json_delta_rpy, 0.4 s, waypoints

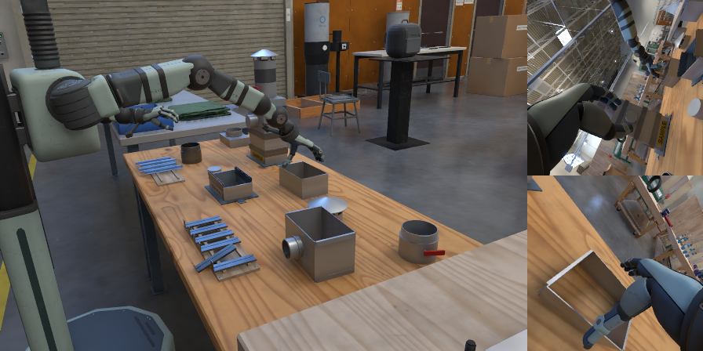R 712 -259 88, 0 0 -100, 99 -14 0, 81, tips 12 -28 93, 17 104 95, 4 106 95, -10 104 93. L 470 215 188, 73 -38 -57, -24 64 -73, 36, tips 13 -15 105, 20 -63 105, 6 -63 105, -9 -34 55. Base. Camera -117 -1239 521, 53 77 -34, 82 -58 -4

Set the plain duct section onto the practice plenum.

{"right": {"position": {"x": -0.9, "y": -1.7, "z": -28.8}, "thumb": {"thumb_x": 0.1, "thumb_y": 1.7, "thumb_z": 0.6}, "index": {"index_x": 0.0, "index_y": -2.6, "index_z": 1.2}, "middle": {"middle_x": 0.0, "middle_y": -2.6, "middle_z": 2.0}, "ring": {"ring_x": -0.1, "ring_y": -0.6, "ring_z": 0.4}}, "left": {"position": {"x": 0.3, "y": -0.1, "z": -0.2}, "rotation": {"roll": 0.0, "pitch": -0.1, "yaw": 0.0}, "thumb": {"thumb_x": 0.2, "thumb_y": 0.5, "thumb_z": 0.0}, "index": {"index_x": 0.0, "index_y": -0.1, "index_z": 0.0}, "ring": {"ring_x": 0.0, "ring_y": 0.0, "ring_z": 0.1}}}
